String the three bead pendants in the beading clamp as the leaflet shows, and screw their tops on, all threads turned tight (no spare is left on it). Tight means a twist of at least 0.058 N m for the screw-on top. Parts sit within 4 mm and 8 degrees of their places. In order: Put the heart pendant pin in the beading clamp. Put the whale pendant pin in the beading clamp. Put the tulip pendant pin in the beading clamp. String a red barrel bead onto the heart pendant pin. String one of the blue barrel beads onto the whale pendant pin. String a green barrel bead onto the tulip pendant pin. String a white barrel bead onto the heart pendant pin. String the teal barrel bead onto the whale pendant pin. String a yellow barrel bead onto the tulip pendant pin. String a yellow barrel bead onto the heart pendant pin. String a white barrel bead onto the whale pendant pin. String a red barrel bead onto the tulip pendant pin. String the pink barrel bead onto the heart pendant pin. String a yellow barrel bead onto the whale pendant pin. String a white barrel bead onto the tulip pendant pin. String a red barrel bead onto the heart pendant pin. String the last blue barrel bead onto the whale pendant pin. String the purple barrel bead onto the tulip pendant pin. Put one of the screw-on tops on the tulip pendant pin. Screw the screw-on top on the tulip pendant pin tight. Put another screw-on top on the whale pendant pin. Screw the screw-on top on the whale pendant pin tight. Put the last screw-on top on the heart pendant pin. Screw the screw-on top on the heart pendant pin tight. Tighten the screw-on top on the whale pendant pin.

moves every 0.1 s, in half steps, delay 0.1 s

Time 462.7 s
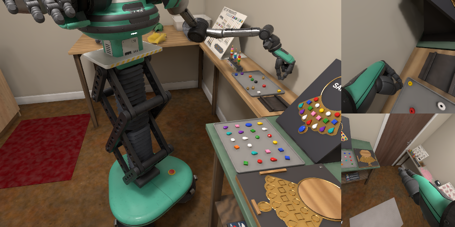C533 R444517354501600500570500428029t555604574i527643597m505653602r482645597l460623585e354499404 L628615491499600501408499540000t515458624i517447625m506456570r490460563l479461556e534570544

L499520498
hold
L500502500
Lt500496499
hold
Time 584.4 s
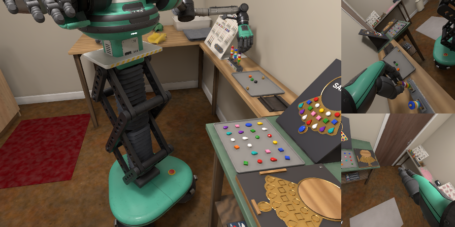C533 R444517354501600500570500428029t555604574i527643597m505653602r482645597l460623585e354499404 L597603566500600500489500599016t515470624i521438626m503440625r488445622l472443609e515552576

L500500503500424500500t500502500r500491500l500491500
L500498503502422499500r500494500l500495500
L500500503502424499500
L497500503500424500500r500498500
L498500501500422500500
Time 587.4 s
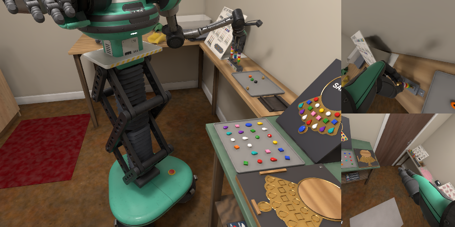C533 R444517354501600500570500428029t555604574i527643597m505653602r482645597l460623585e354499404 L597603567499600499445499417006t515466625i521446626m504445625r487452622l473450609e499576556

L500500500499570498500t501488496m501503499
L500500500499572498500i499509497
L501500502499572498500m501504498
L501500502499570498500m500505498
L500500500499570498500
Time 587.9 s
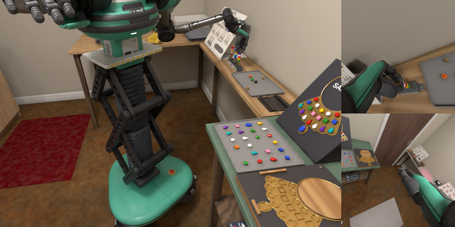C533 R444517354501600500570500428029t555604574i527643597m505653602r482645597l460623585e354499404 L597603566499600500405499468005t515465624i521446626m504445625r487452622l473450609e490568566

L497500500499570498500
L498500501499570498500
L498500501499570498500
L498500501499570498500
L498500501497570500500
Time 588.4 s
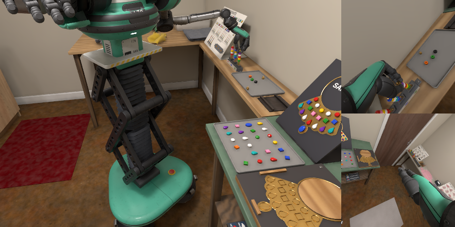C533 R444517354501600500570499428029t555604574i527643597m505653602r482645597l460623585e354499404 L597603566500600500406500533005t515465624i521446626m504445625r487452622l473450609e492558575

L498500501498570501500
L498500501500570500500
L500500500499570498500t499489497
L500500500499570498500
L500500500500570500500
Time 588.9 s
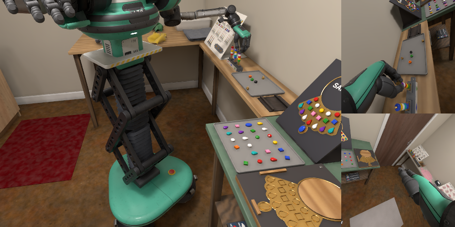C533 R444517354501600500570499428029t555604574i527643597m505653602r482645597l460623585e354499404 L596603566501600499446501584005t515465624i521446626m504445625r487452622l473450609e505554578

L500500503500570500500
L500498503500568500500
L500498500500554500500
L500500500501538502500t500491498i500506498m501503499
L500500500501520502500t500497499i500502499m500501499
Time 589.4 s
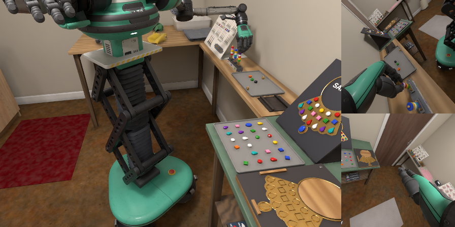C533 R444517354501600500570499428029t555604574i527643597m505653602r482645597l460623585e354499404 L596603566501600499501501600005t514466624i521447626m504445625r487452622l473450609e520548577

L500498500500508500500t500501500i500499500m500499500r500499500
Lt500501500i499499500m500499500r500498500l500498500
L500500500500496500500t500502500i500498500m500498500r500497500l500497500
L501500502500482500500t500502500i500498500m500498500r500497500l500496500
L501500502500468500500t500505499i500493499m500493499r500493500l499493500
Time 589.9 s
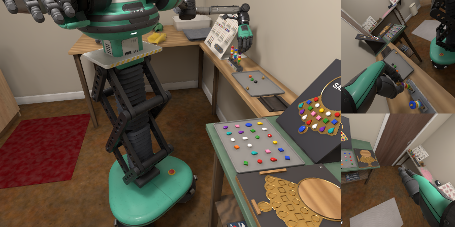C533 R444517354501600500570499428029t555604574i527643597m505653602r482645597l460623585e354499404 L596603566501600499504501600010t514468625i521444626m504442626r487450622l473448609e520548577

L501500502501448502500t501507500i500488500m500490500r500488500l500488500e454516508
L501500502501432502500t501505500i500490500m500492500l500486500
L500498503500424500500t501502500r500492499
L500498503499422498500r500493500l500494500
L500500503500424500500t500499500l500497500
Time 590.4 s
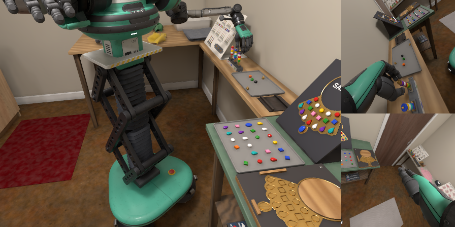C533 R444517354501600500570500428029t555604574i527643597m505653602r482645597l460623585e354499404 L597603567500600499450501586026t515474624i521433626m504433626r487437621l473433609e504554578

L500500503500424500500
L498500501500424500500r500499500
L497500500500422500500
L499500498500422500500i500501500
L497500497500424500500
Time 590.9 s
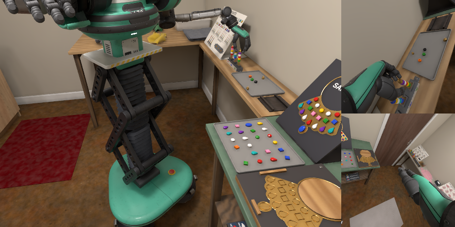C533 R444517354501600500570499428029t555604574i527643597m505653602r482645597l460623585e354499404 L596603567499600499405500531026t515473624i521433626m504433626r487433622l473431609e490559575

L497500497501424502500
L500500497501422502500
L502500499501422502500
L500502497501424502500
L500500497501424502500
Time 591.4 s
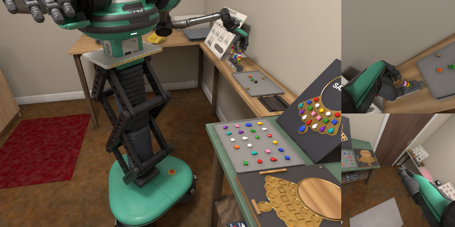C533 R444517354501600500570499428029t555604574i527643597m505653602r482645597l460623585e354499404 L596603567500600499408499460025t515473624i521434626m504433626r487433622l473431609e490569566

L500500497501422502500t500497500i500504500m500503500r500503500l500503500e545532463
L500500497501422502500t500495500i500507500m500506500r500505500l500505500
L499502498501426504500t500495500r500505500
L500502497501440504500t500495500i500507500m500506500r500505500l500505500
L500500497500460503500t500495500i500507500m500506500r500505500l500505500
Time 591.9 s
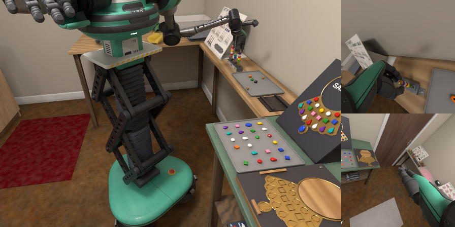C533 R444517354501600500570499428029t555604574i527643597m505653602r482645597l460623585e354499404 L596603567500600499456499410015t515469625i521440626m504438626r487437622l472435609e503576555

L500500500500480503500t500495500i500507500m500506500r500505500
L500502500500492503500t500500499i500502499m500506500r500505500l500505500
Lm500506499r500505500l500505500
Lt501495499i500506498m501501499r500507500l500507500
Lt501489498i500508498r500508500l500508500
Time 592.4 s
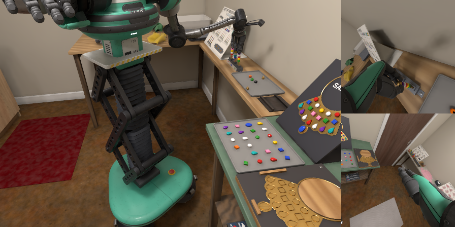C533 R444517354501600500570499428029t555604574i527643597m505653602r482645597l460623585e354499404 L596603566499600499469499405008t515468624i521444626m503447626r487445622l472443609e506577554

Lt501487497i499509498
Lt501489497i499508498m500501499
Lm500503499
L498500501500502500500
L501500502502512499500
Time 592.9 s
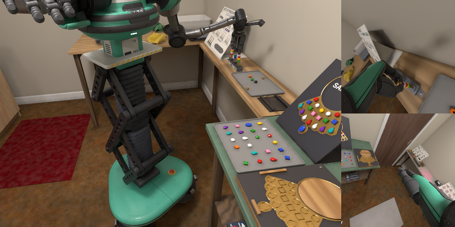C533 R444517354501600500570499428029t555604574i527643597m505653602r482645597l460623585e354499404 L596603566499600499469499405006t514465625i521444627m504445625r487452622l472450609e506577554

L503500500502526499500e479490521
L503500500500546500500
L501500502500562500500
L500500500500570500500t502489497i499509497
L500500500500570500500t502488496i499510496m500503498
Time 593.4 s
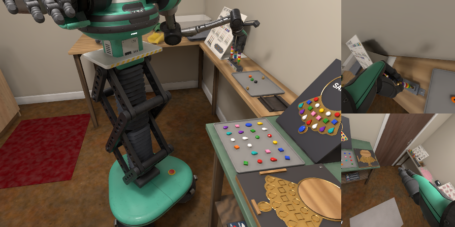C533 R444517354501600500570500428029t555604574i527643597m505653602r482645597l460623585e354499404 L597603567499600500435500424006t515465625i521445627m504445625r487452622l472450609e496573561

L501500502499570498500t502487496e460466540
L501500502499572498500
L501500502499572498500
L500500500497570500500
L500500500497570500500
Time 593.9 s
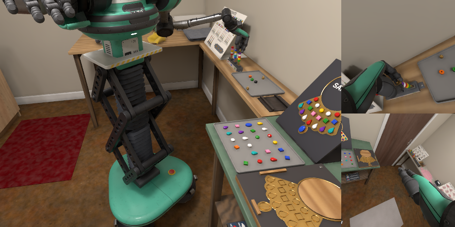C533 R444517354501600500570500428029t555604574i527643597m505653602r482645597l460623585e354500403 L597603567499600501402500481005t515465624i522445626m504445625r487452622l472450609e489562572

L498500501499570498500
L498500501499570498500e513480515
L500498500500570500500e525498502
L500500500500570500500
L500500500499570498500
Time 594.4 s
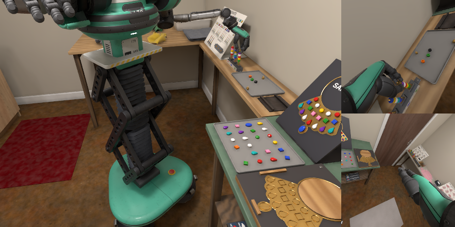C533 R444517354501600500570499428029t555604574i527643597m505653602r482645597l460623585e354499404 L597603566500600501411500545005t515465624i522445626m504445625r487452622l472450609e494557576

L500500500497570500500
L500498500500570500500
L500498500500570500500
L500500500500570500500
L500500500500570500500
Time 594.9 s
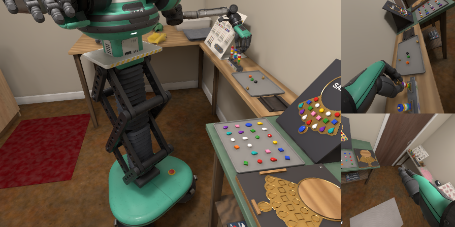C533 R444517354501600500570499428029t555604574i527643597m505653602r482645597l460623585e354499404 L597603566501600499457501590005t515465624i522445626m504445625r487452622l472450609e509552578

L498498501501568502500
L500498500501554502500
L500498500500538500500t502490497i499508497m500502499
L500500500500520500500t500497499i500503499m500501500
Lt500501500i500499500m500499500r500499500l500499500
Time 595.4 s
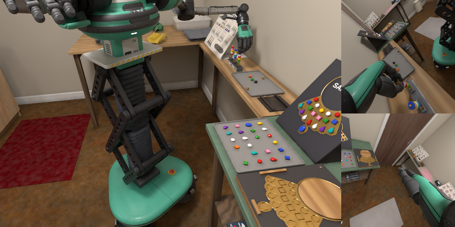C533 R444517354501600500570500428029t555604574i527643597m505653602r482645597l460623585e354499404 L597603566501600499505501600006t515465624i522445626m504445625r487452622l472450609e521548577

Lt500501500i500499500r500498500l500498500
L500498500500498500500t500502500i500498500m500498500r500497500l500497500
L501498502500484500500t500502500i500498500m500497500r500497500l500497500
L501500502500468500500t500505500i500493499m500494500r500493500l500495500
L500500503500448500500t500508500i499489499m500491500r500488500l500488500
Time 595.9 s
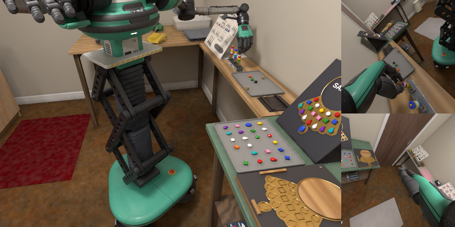C533 R444517354501600500570500428029t555604574i527643597m505653602r482645597l460623585e354499404 L597603566501600499494501600013t515469625i522441626m504441625r487448622l472446609e518549577

L500500503500432500500t500505500i499492499m500492500l500485500e436520508
L500498503500424500500t500502500r500492500
L500498503500424500500r500493500
L500500503502424499500
L500500503502422499500
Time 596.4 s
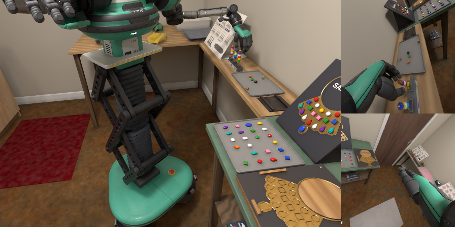C533 R444517354501600500570499428029t555604574i527643597m505653602r482645597l460623585e354499404 L597603567500600500432500574026t515474625i521433625m504433625r487434622l472431609e500555578

L498500501500422500500
L497500500499424498500
L497500497499424498500
L497500497500424500500
L500500497500422500500
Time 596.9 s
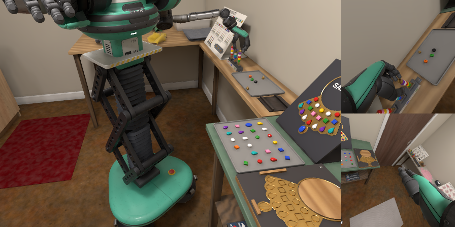C533 R444517354501600500570499428029t555604574i527643597m505653602r482645597l460623585e354499404 L596603567500600500400500510026t515474625i521433625m504433625r487433622l472431609e488559574

L500500497500422500500
L500500497501422502500
L500500497501422502500
L499500498501422502500
L499500498501424502500t500495500i500503500m500502500r500503500l500503500
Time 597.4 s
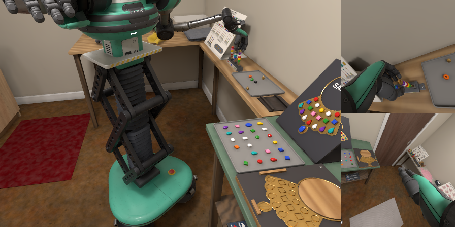C533 R444517354501600500570499428029t555604574i527643597m505653602r482645597l460623585e354499404 L596603567500600500420500441026t515474625i521433625m504433625r487433622l472431609e492571563

L500500497501424502500t500493500i500505500m500505500r500505500l500505500
L500502497500426503500t500493500i500505500r500505500e562522465
L500502497500440503500t500494500i500505500m500505500r500505500l500505500
L502500499500460503500t500495500i500505500m500505500r500505500l500505500
L500500500500480503500t500495500i500505500m500505500r500505500l500505500
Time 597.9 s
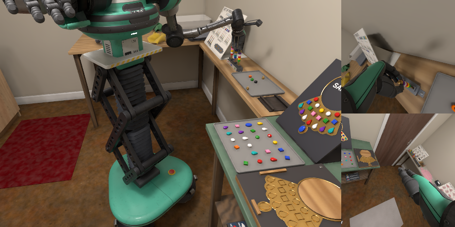C533 R444517354501600500570500428029t555604574i527643597m505653602r482645597l460623585e354499404 L596603567501600499466500406011t515465625i521439626m504440625r487440622l472438609e504577554

L500502500501492502500t500499499i500501499m500505500r500505500l501505500
L500500500i500500499m500505500r500505500l501505500
Lt501500499m500505500r500505500l500505500
L500500500m500505500r500505500l500504500
Lt501496499i500502499m500500499r500501500l500501500
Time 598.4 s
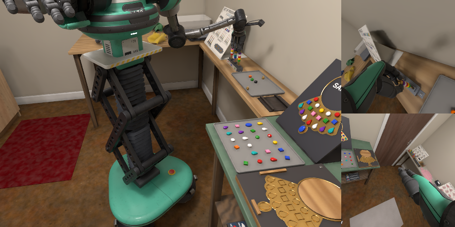C533 R444517354501600500570499428029t555604574i527643597m505653602r482645597l460623585e354499404 L596603567500600500469500405008t515466624i521439625m504447625r487447622l472446609e506577554

L500500500498502501500t501492498i500504499m500499499
L500500500498512501500t501488497i500506499m500500499
L498498501498528501500
L498500501500548500500i499508498r500501500
L498500501500562500500i499510497m500502500r500502500l500501500e449480536
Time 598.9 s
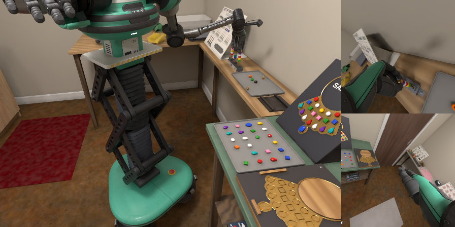C533 R444517354501600500570500428029t555604574i527643597m505653602r482645597l460623585e354499404 L596603567499600500450499413004t515461624i522438626m504448624r487447622l473445609e501576557

L498500501500568500500
L500500503499570498500
L500500503497570500500
L501500502497570500500
L501500502499570498500
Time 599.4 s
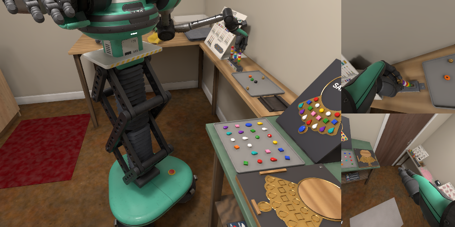C533 R444517354501600500570500428029t555604574i527643597m505653602r482645597l460623585e354499404 L596603567499600500408499461003t514462624i521439626m504450624r487449622l472446609e490568567

L500500503499570498500
L500500503499572498500
L501500502499572498500
L501500502497570500500
L501500502497570500500
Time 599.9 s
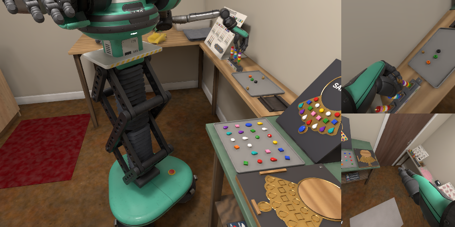C533 R444517354501600500570499428029t555604574i527643597m505653602r482645597l460623585e354499404 L596603567499600500404499527003t514462624i521439626m504450624r487449622l472446609e490557576

L501500502499570498500
L503500500499570498500
L503500500500570500500
L503500500500570500500
L502500499498570501500
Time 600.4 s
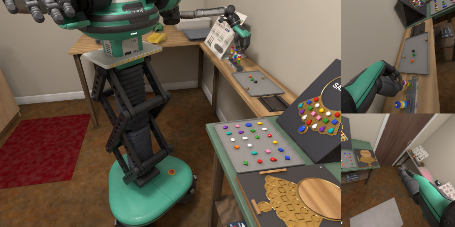C533 R444517354501600500570499428029t555604574i527643597m505653602r482645597l460623585e354499404 L597603567500600500440501580003t514462624i521439626m504450624r487449622l472446609e503553579

L502500499498570501500
L502500499500570500500
L502498499500568500500
L502498499500554500500
L502498499500536500500t501493498i499507498
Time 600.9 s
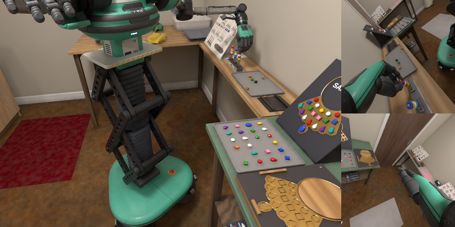C533 R444517354501600500570499428029t555604574i527643597m505653602r482645597l460623585e354499404 L597603566500600498497502600003t514462624i521439626m504450624r487449622l472446609e520547577

L500500500500520500500t500498499i500503499
L500500500t500501500i500499500m500499500r500499500l500499500
Lt500501500i500499500m500498500r500498500l500498500
L500500500503496500500t500501500i500498500m500497500r500497500l500497500
L500500500502484499500t500502500i500498500m500497500r500497500l500497500
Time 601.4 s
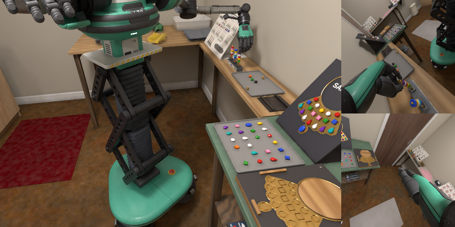C533 R444517354501600500570499428029t555604574i527643597m505653602r482645597l460623585e354499404 L597603567500600499505501600007t514464624i521437626m504448624r487447622l472445609e522546577

L498500501500468500500t500506500i500495500m500492501r500493500l500493500e471508509
L498500501500448500500t501509500i500493500m500487501r500487500l500492500
L498500501500432500500i500496500r500489500l500492500
L497500503500424500500i500500499m500493500r500492500l500492500
L497500503500424500500m500497500
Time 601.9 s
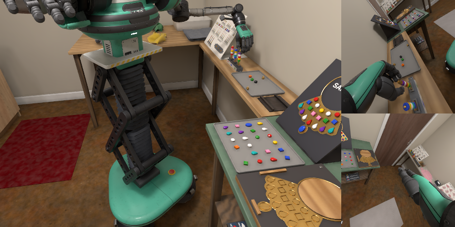C533 R444517354501600500570500428029t555604574i527643597m505653602r482645597l460623585e354499404 L597603567500600499456500590025t515473624i521431626m504434625r487434622l472434609e508551579

L497500500500424500500
L497500500500422500500i500501500
L497500500500422500500e443528483
L497500500500424500500
L499500498500424500500e463530476
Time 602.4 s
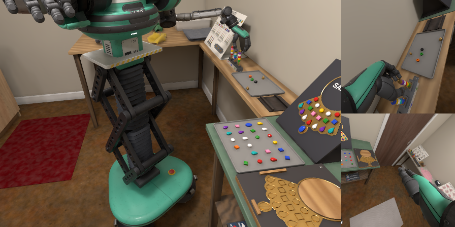C533 R444517354501600500570500428029t555604574i527643597m505653602r482645597l460623585e354499404 L596603567499600499407500538025t515473624i521433625m504433625r487433622l472431609e492558576

L500500497501424502500
L500500497501422502500
L500500497501422502500
L499500496501422502500
L500500497501424502500
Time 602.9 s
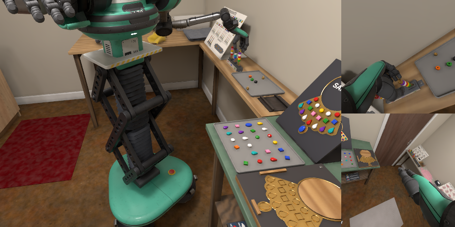C533 R444517354501600500570499428029t555604574i527643597m505653602r482645597l460623585e354499403 L596603567499600499406499466025t515473624i521433625m504433625r487433622l472431609e489567567

L499500498501424502500
L500502497501422502500t500498500i500502500m500502500r500503500l500503500
L500502497501422502500t500496500i500504500m500505500r500505500l500505500
L500500497503426503500t500496500i500504500r500505500l500505500
L500500497501442504500t500496500i500504500m500505500r500506500l500505500
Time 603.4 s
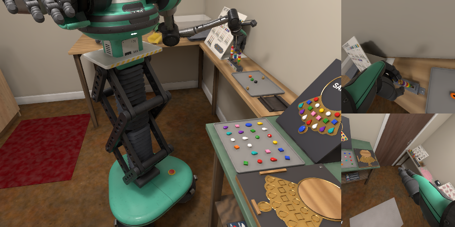C533 R444517354501600500570499428029t555604574i527643597m505653602r482645597l460623585e354499404 L596603567500600499451500413019t515470624i521437625m504437625r487437622l472435609e501577555

L500500497500460503500t500496500i500504500m500505500r500506500l500505500
L500502500500478503500i500504500m500505500r500506500l500505500
Lt500496500i500505500m500505500r500506500l500505500
L500500500501498502500t500496500i500505500m500505500r500506500l500505500
Lt500501500i499500500m500505500r500505500l500505500
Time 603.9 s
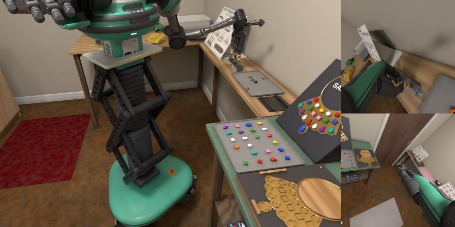C533 R444517354501600500570499428029t555604574i527643597m505653602r482645597l460623585e354499404 L596603567499600499469499405009t515466624i521442626m504444625r487446622l472443609e506578552

Li500499500m500505500l500504500
Lt500495499i500503499m500500499r500502500l500503500
Lt501490498i500506499m501500499
L500500500500502500500t500493499i500505499
L500500500500514500500t500494498i499506498
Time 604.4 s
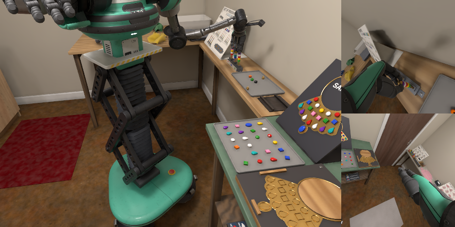C533 R444517354501600500570500428029t555604574i527643597m505653602r482645597l460623585e354499404 L596603567499600500469499405006t515465624i521441626m504446625r487449622l472447609e506578552

L500500500499528498500t500494498m500502499e475490519
L500500500499548498500t501493498
L500500500500562500500t501492498i500507498
L501500502500568500500t501490497
L501500502499570498500i500508497
